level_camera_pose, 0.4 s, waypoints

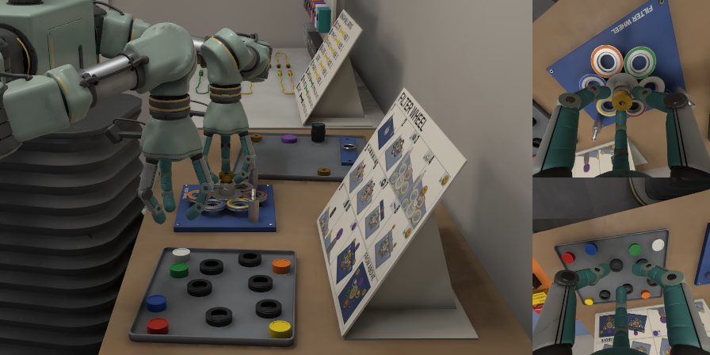R -138 441 1097, 0 100 0, 65 0 76, 37, tips 0 -27 146, 23 13 147, -23 13 147. L -74 499 1427, 0 100 0, -6 0 100, 36, tips 0 26 146, 22 -13 146, -22 -13 146. Base. Camera 573, 0 33 94, 100 -1 0
R466610524500600500565500576037t500500500i500500500m500500500 L481625607500600500494500600036t500500500i500500500m500500500 B500500500

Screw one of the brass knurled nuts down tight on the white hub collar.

Rt500501500 L482625607500600500494500600032t500497500i498502500m503502500
